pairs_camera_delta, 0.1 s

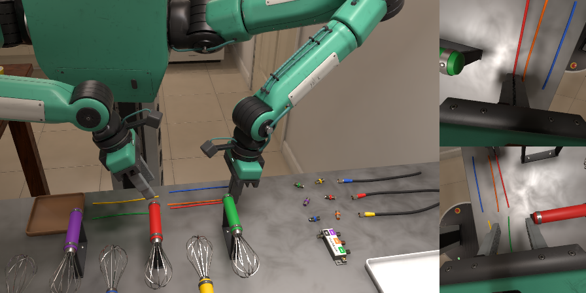R -148 78 824, 37 72 59, 17 57 -80, 44. L 30 116 914, -20 83 52, -25 -56 79, 2. Camera 643, 3 -82 -57

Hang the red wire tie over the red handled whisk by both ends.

R: position x=+18 y=+14 z=+31 rotation rx=-0.1 ry=+0.1 rz=-0.1 | L: position x=-6 y=-7 z=-5 rotation rx=+0.0 ry=+1.6 rz=+1.2 grip=-2
